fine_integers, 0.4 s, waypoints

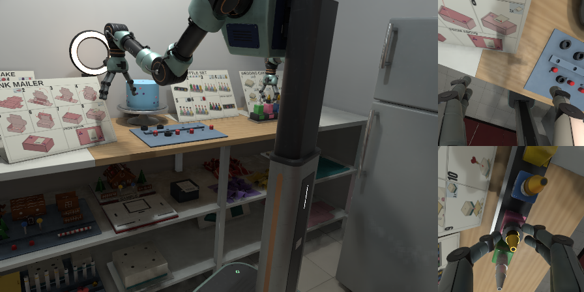R 394 -704 125, -3 3 -100, -100 -2 3, 36, tips 0 -25 145, 12 25 146, -12 30 146. L 590 196 220, 0 0 -100, 0 -100 0, 126, tips 0 75 145, 12 -74 147, -12 -74 147. Base. Camera -520 997 466, 56 -76 -32, -79 -61 6
39403,-70394,12479,22456,-21910,-641,3565,0,-2498,14454,1151,2533,14611,-1151,3021,14649,58990,19570,21974,-31405,-14,25,12610,0,7512,14546,1152,-7407,14654,-1152,-7407,14654,0,0,0

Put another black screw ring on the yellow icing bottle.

39293,-69553,16552,22895,-21556,-594,4273,0,-3025,14534,1151,3012,14615,-1151,2955,14648,58943,19580,22000,-31401,-13,27,12610,0,7516,14543,1152,-7410,14652,-1151,-7410,14652,-11,14,-4
